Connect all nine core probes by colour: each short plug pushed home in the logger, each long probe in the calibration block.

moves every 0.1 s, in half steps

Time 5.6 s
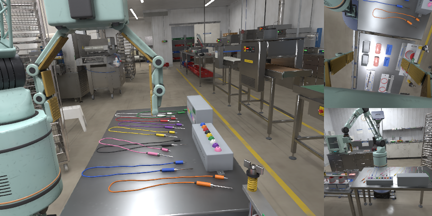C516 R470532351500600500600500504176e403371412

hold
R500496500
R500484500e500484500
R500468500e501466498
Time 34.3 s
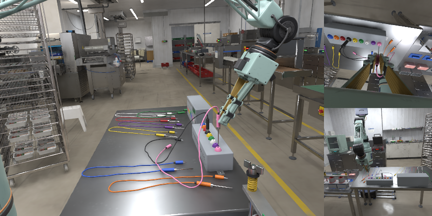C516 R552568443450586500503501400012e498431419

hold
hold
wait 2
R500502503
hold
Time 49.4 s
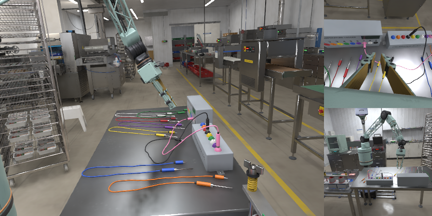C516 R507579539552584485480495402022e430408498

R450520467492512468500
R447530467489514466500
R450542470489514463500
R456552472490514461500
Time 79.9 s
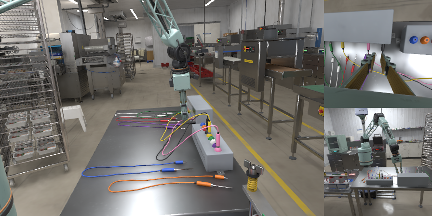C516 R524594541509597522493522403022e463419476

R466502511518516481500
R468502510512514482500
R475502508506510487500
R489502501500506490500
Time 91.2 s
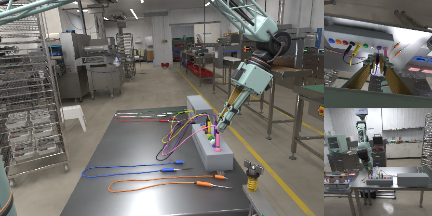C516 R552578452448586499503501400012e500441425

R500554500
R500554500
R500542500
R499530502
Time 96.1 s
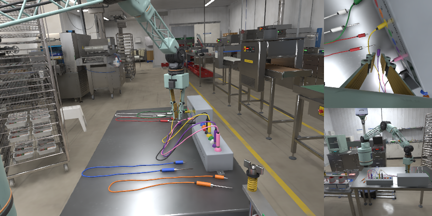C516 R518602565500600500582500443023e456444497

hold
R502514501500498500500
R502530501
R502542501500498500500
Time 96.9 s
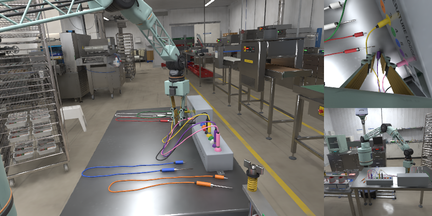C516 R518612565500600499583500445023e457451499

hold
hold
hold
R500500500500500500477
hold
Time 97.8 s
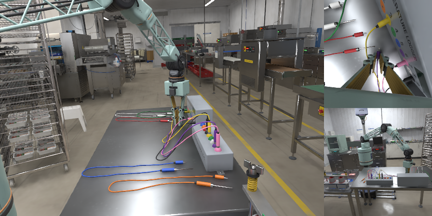C516 R518612565500600500583500445012e457451499

R500498500
R497480497500504500500
R495460496500508500500
R492452501500520500500
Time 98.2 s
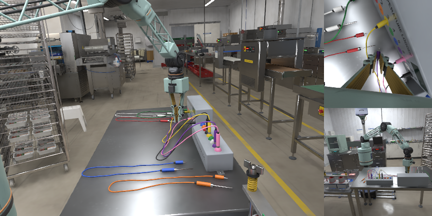C516 R518606565501600500581500441012e457447498

R489462504499532502500
R491468508499536502500
R494466508499536502500
R495466506499538502500
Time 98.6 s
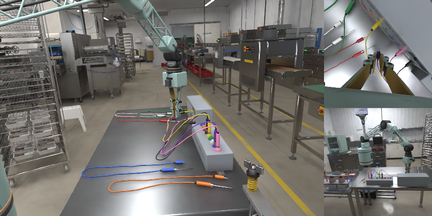C516 R516599566500600500561500421012e454441498

R499468504499538502500
R504472501500538500500
R511478496500536500500
R516486493502536501500
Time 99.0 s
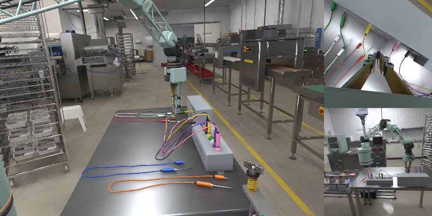C516 R517593566500600500539500408012e454437497

R522494492502536501500
R523502491500538500500
R523510491500536500500
R520532491500528500500
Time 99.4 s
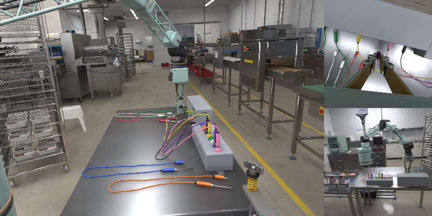C516 R522594564499600500509500400012e457439495

R522548492500518500500
R524542496
R523520501501502498500
R514504501
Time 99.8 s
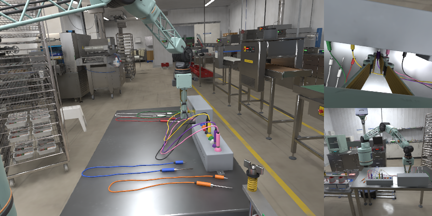C516 R527601563499600500503500400012e460448495

hold
R500500500500500497500
R500498500
hold
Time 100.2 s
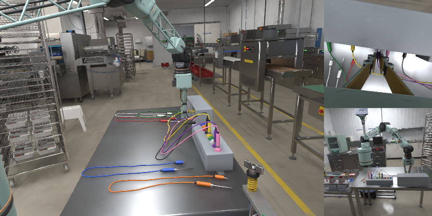C516 R527601563500600500503500400012e460447495

hold
hold
R506500499
R511500499
R514500499
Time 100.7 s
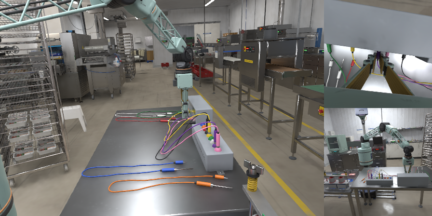C516 R529601563500600500503500400012e461448495

R514500501
R510502500
hold
hold
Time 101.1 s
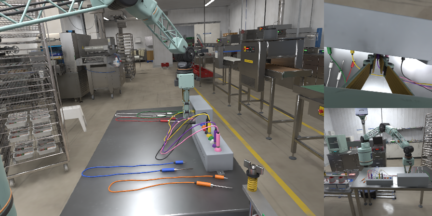C516 R530601563500600500503500400012e462450494

R510500500
R519500502
R523500501
R522500502
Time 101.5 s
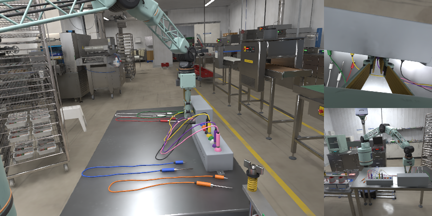C516 R532601563499600499503499400012e463452494

hold
hold
R504500501
R497500500
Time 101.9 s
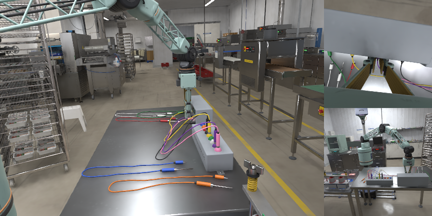C516 R532601563500600500503500400012e463452494

R497500500
hold
hold
R498500499500502500510
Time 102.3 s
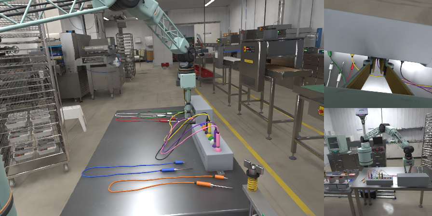C516 R532601563500600500503500400012e463451494

hold
R498500499500500500500
hold
R497488500
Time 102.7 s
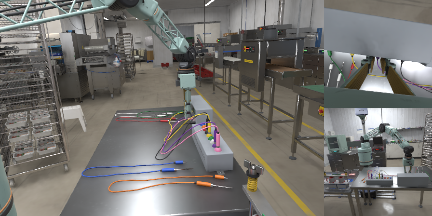C516 R532601563500600500503500400022e462451494

R497466500
R485456506499502492500
R467468515496506479500
R454484522494508467500
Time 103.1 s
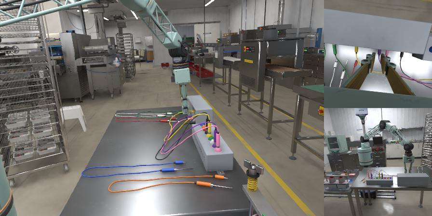C516 R527594565510599499500499400022e457441495

R453496523493510464500
R455500523493508464500
R460502521494508467500
R460504521494508467500
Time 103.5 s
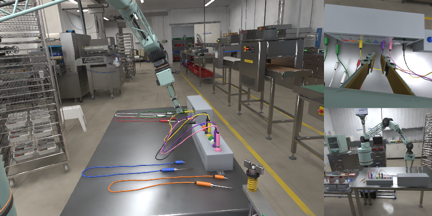C516 R518594570534594495493497400022e442433504

R462506521494508467500
R460506524495508465500
R458506523495508465500
R457508524495510462500
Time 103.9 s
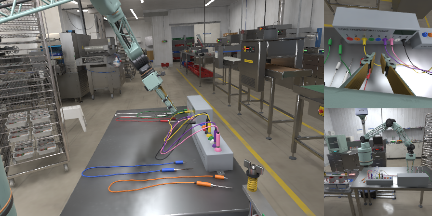C516 R510595574555583489486496401022e427435514

R457510524493510461500
R459510526494510459500
R460510524494510459500
R460514524495508462500
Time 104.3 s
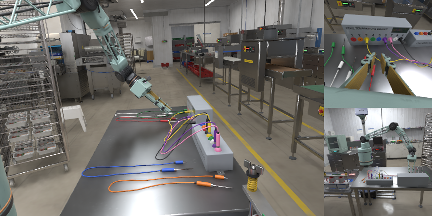C516 R501597579574565482478498402022e413447526

R460518524495508465500
R465520518496506471500
R476522514498504480500
R487518507499502489500
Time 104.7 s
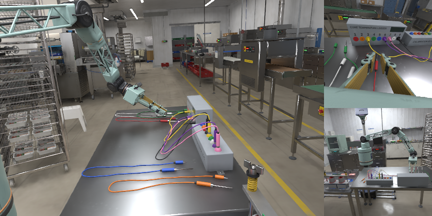C516 R495601583583551477473500404022e402463534

hold
hold
hold
hold
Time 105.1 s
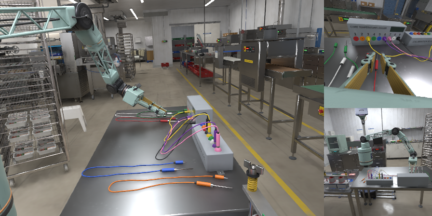C516 R494601583584550477474500404022e401465535

R503516500
R506530499
R506540499
R501538498500498500500
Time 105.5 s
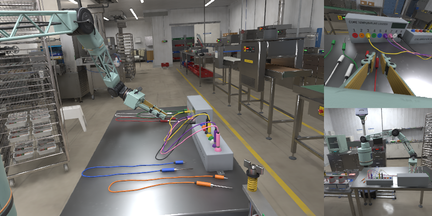C516 R495608583583550477473499404022e402470535

R500530500
R500518500
R498508499
hold
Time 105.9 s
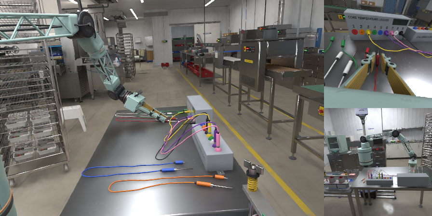C516 R495611583584550477474500403022e402474536

R500500500
hold
R500500500500500500478
R500500500
hold
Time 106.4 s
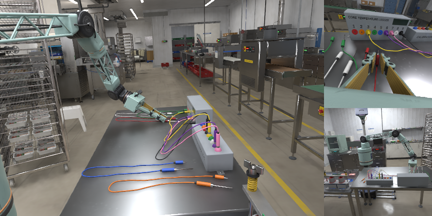C516 R495611583584550477474500403013e402474536

hold
hold
hold
R500496500
R498478499502500501500
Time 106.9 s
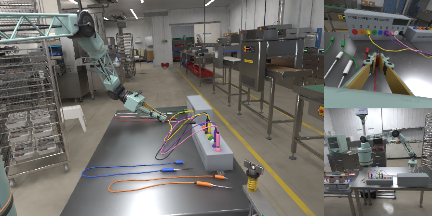C516 R495611583584550478474500403012e402474536

R498452496502500504500
R500426490500500513500
R504412485501500521500
R509406479501500527500
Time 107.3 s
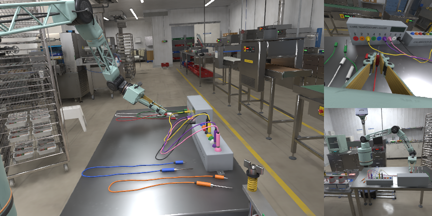C516 R495597581581556480477499403012e404455532

R515404476503498531500
R521406471502498535500
R527410457502498538500
R531416446502498538500
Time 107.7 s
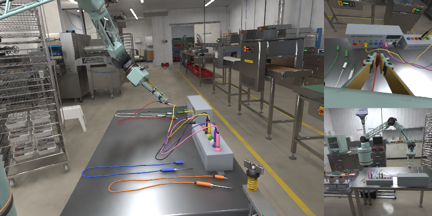C516 R499577575567573484480497402012e412425518

R538426431503498541500
R545438423503496541500
R550452420503496541500
R550462420504498539500
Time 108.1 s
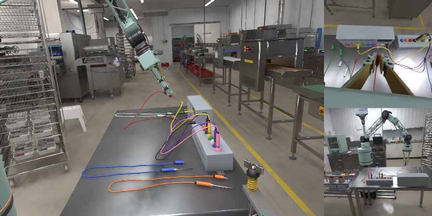C516 R508564558545589488485494401012e425405499

R550472420504498539500
R553476419504496539500
R555480416503494541500
R560482414503494541500
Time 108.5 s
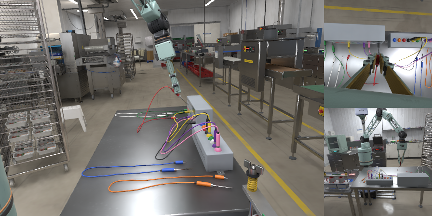C516 R518558541519598492490493401012e441399481

R560486414506496541500
R561488416506496541500
R562490414506494541500
R564494415506494541500
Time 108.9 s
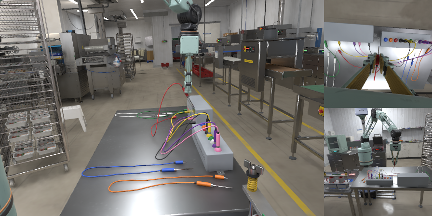C516 R531555522491599495496495400012e461405466

R564498415506496541500
R561502416504496539500
R560512417502494538500
R556522422502494535500
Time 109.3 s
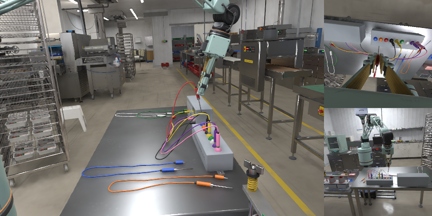C516 R544555504464593498501498400012e481425454

R542544442503496528500
R528564463502498520500
R513560484
R504542495500500503500
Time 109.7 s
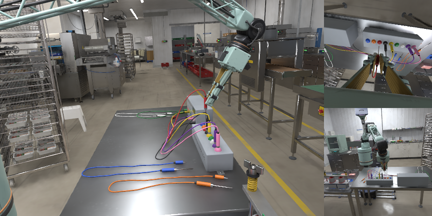C516 R550566495450586498503500400012e493449449

R501518498
hold
R500500500
hold
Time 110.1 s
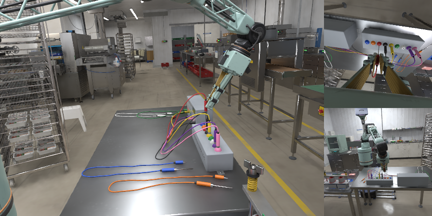C516 R550568495450587499503500400012e494450449

hold
R501508498
R501516498
R501518498502500501500
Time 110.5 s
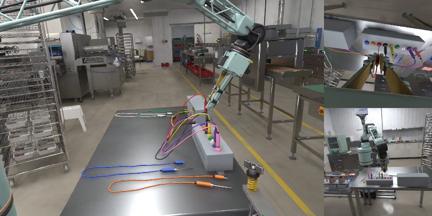C516 R550570494450587499503500400012e494451449

R500514500
R500508500
hold
hold
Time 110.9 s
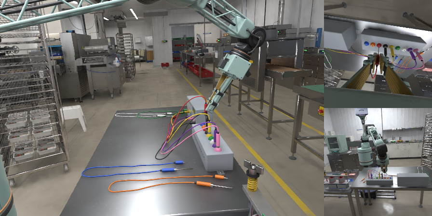C516 R550572494450586499503501400012e494453449

hold
R500520500
R500542500
R500558500
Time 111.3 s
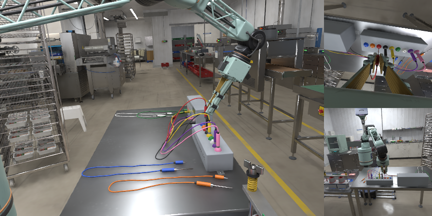C516 R550576494450586499503501400012e495456449

R500558500
R500554500
R500552500
R500540500
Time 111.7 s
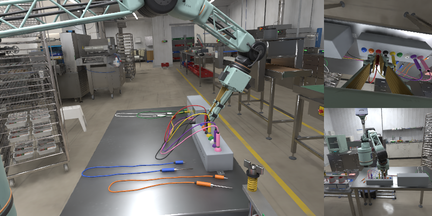C516 R550586494448586499503501400012e497464450

R500528500
R500522500
R500520500
R500512500
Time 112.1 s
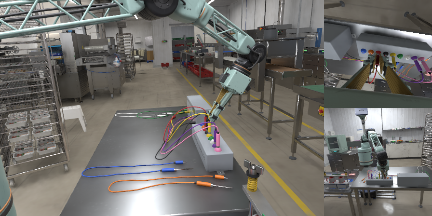C516 R550587494448585499503501400012e497466450

R500504500
R500502500
hold
hold
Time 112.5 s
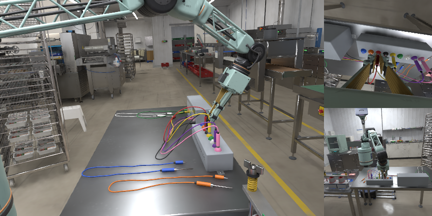C516 R550587494449586499503501400012e496463450

R500502500500500500510
hold
hold
hold
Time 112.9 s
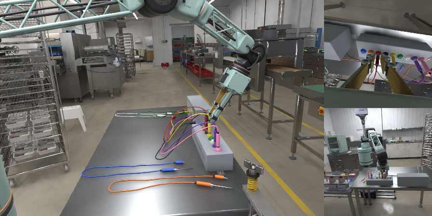C516 R550587494449586499503501400022e497463450

R502486501
R504464501
R504440498501502496500
R503424497503504490500
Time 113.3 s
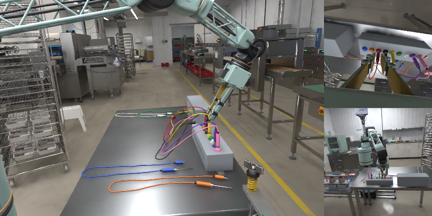C516 R551580494450587500502501400022e496457449

R498418496506506487500
R490434490507510485500
R482456478505512484500
R476466470505514484500
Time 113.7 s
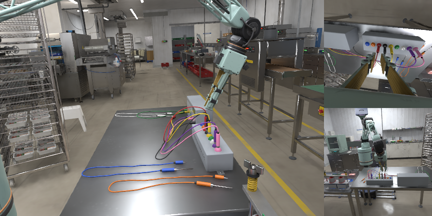C516 R549567492461592507495506400022e489430444

R473470467505516481500
R468478461505516478500
R460484454505518475500
R455490451501518473500
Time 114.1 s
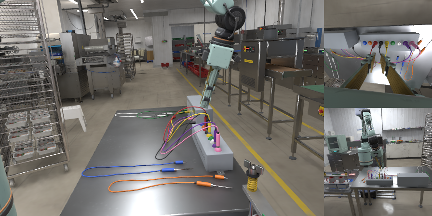C516 R542562483478596516484512402022e478404435

R452492448501518470500
R451496450500518469500
R449498445498518467500
R448500447495516468500
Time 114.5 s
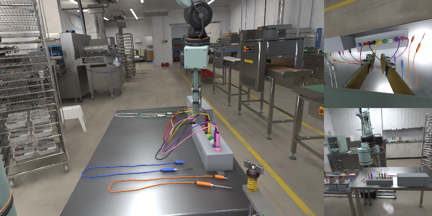C516 R531561472504598519474520406022e463383429

R445500447494514467500
R446502449492512465500
R446504449489510466500
R445510447489508466500
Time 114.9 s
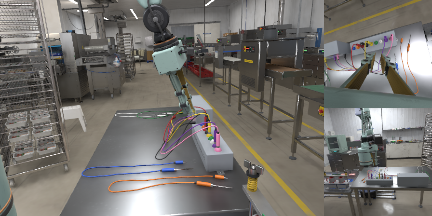C516 R520559462532594513470523408022e451372430

R438526434487504466500
R448528440484504466500
R452532448480502468500
R460542457478500470500
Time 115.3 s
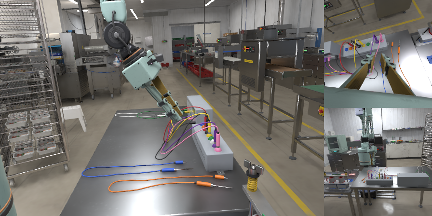C516 R507565449555583505475523406022e452376439

R468550466479498472500
R475554477479494475500
R483554486481494476500
R489554491482494478500
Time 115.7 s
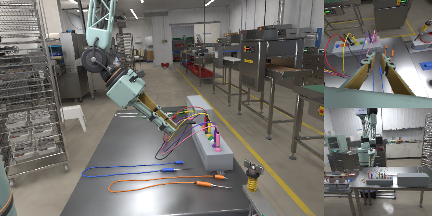C516 R501574442570572498482514403022e462398457

R493554496484492479500
R494556498486492479500
R496556499489492478500
R496560502488490480500
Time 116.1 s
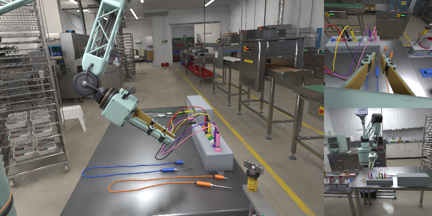C516 R500585441579561496490506401022e470425472

R497564503490490481500
R497570503491492482500
R499564502494494488500
R499548502498496493500
